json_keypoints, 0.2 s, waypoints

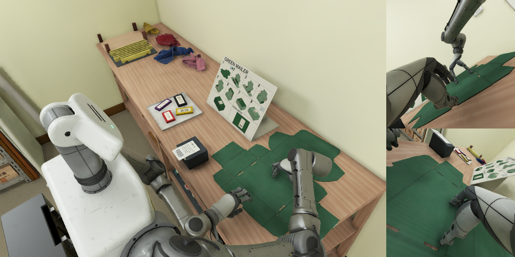R 679 -61 17, 2 1 -100, 4 100 1, 91, tips 10 -4 134, 25 103 138, 7 103 134, -11 108 131. L 457 -43 52, 71 0 -70, -70 1 -71, 42, tips 14 -22 134, 25 -80 135, 6 -80 135, -11 -81 131. Base. Camera 47 -455 1016, 37 64 -68, 79 -60 -13
{"right": {"points": [677.5, -62.1, 136.7, 677.4, -116.5, 16.2, 681.5, -5.6, 17.3], "thumb": [9.6, -4.2, 134.4], "index": [24.5, 102.6, 137.5], "middle": [7.3, 103.4, 134.0], "ring": [-11.3, 108.2, 131.3]}, "left": {"points": [371.7, -43.0, 136.2, 435.3, -42.9, 29.8, 479.1, -43.3, 74.1], "thumb": [13.9, -21.7, 133.6], "index": [24.7, -80.1, 135.4], "middle": [6.1, -80.3, 135.0], "ring": [-11.0, -80.9, 131.2]}, "base": [0.0, 0.0, 0.000]}

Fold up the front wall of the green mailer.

{"right": {"points": [677.7, -62.0, 116.7, 675.9, -112.1, -2.4, 679.6, -16.2, -4.2], "thumb": [9.6, 3.7, 135.4], "index": [24.5, 104.6, 136.5], "middle": [6.3, 105.6, 136.0], "ring": [-11.4, 108.0, 131.3]}, "left": {"points": [374.7, -43.3, 116.9, 437.8, -43.2, 10.1, 481.9, -43.7, 54.5], "thumb": [14.0, -21.4, 133.7], "middle": [6.2, -80.5, 135.1], "ring": [-11.1, -81.4, 131.2]}, "base": [0.0, 0.2, 0.000]}
